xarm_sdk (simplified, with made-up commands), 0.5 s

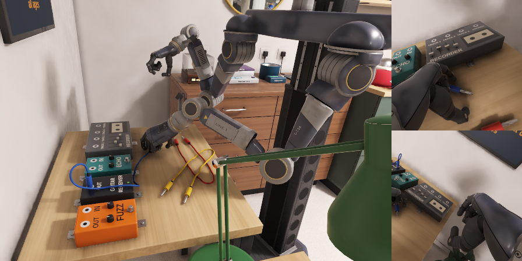R 324 -410 222, 27 15 -95, 96 -8 26, 14, tips 17 26 106, 17 67 108, 6 43 74, -10 40 66, -22 39 60. L 421 -212 12, -11 -39 -92, -96 28 0, 45, tips 17 -5 121, 15 -87 122, 6 -43 74, -10 -40 66, -22 -39 60. Base. Camera 760 566 475, -50 -76 -42, -85 53 6
right.set_servo_cartesian([323.6, -410.3, 221.9, 165.0, -9.7, 87.7])
right.set_gripper_position(124)
right.move_thumb(17.2, 26.3, 106.4)
right.move_index(17.2, 67.4, 107.8)
right.move_middle(6.3, 43.3, 74.0)
right.move_ring(-9.9, 40.0, 66.0)
right.move_little(-21.6, 39.1, 59.6)
left.set_servo_cartesian([421.5, -211.6, 12.0, 180.0, -23.7, -106.4])
left.set_gripper_position(398)
left.move_thumb(16.6, -4.9, 121.3)
left.move_index(15.0, -86.5, 122.3)
left.move_middle(6.4, -43.2, 74.0)
left.move_ring(-9.8, -40.2, 65.8)
left.move_little(-21.5, -39.1, 59.7)
base.move(0.0, 0.0, 0.0)

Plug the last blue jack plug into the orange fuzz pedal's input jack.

right.set_servo_cartesian([323.3, -410.0, 222.2, 164.9, -9.6, 87.7])
right.move_thumb(17.2, 26.6, 106.1)
right.move_index(17.0, 67.5, 107.9)
right.move_middle(6.3, 43.3, 74.1)
right.move_ring(-9.9, 40.0, 66.1)
right.move_little(-21.4, 39.1, 59.7)
left.set_servo_cartesian([417.0, -209.3, 11.9, 180.1, -23.7, -106.5])
left.set_gripper_position(401)
left.move_thumb(14.0, -5.1, 121.6)
left.move_index(15.0, -88.2, 122.1)
left.move_middle(6.4, -43.3, 74.2)
left.move_ring(-9.8, -40.2, 66.3)
left.move_little(-21.4, -39.2, 59.9)
base.move(-0.3, 0.0, 0.0)
